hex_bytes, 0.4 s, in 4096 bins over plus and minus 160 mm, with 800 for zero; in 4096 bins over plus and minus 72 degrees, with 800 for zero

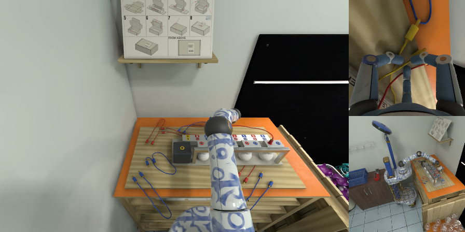R 315 722 701, -6 90 42, 79 -22 57, 18, tips 0 -17 133, 15 9 132, -14 8 132. Base. Head 0 40. Camera 1602, 0 64 76, 100 0 0

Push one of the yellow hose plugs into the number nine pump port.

7FD8057FE800800800E758008117F48007FC8058137F6805800800800800800
